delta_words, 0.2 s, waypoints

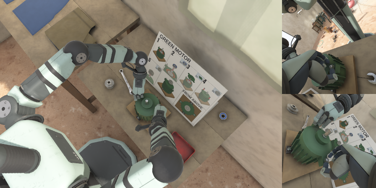R 3 1016 257, -1 100 5, 19 -4 98, 10, tips 15 23 90, 15 56 92, 5 36 62, -8 34 55. L -96 1014 366, -1 100 -7, 12 7 99, 11, tips 14 -23 90, 14 -56 92, 5 -37 62, -8 -34 55. Base. Camera 1136, -7 94 34, 100 8 0

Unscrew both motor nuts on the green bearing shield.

R right 1 down 1 cw 22 tipright 1 open 1t500500500m500500499r500500500 L left 2 near 1 cw 21 open 1t500500500i500501500m500500500r500500500
